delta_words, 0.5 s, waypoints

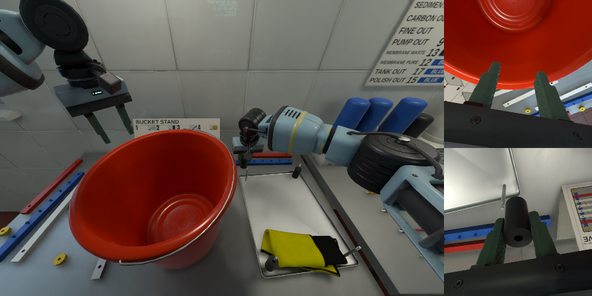R 95 445 454, -2 98 18, -100 0 -9, 29. L -261 209 308, 0 100 0, -70 0 -71, 44. Base. Head 0 40. Camera 616, 0 64 77, 100 0 0

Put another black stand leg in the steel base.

R left 10 down 16 away 18 tipaway 1 ccw 1 close 10 L right 0 B500500500
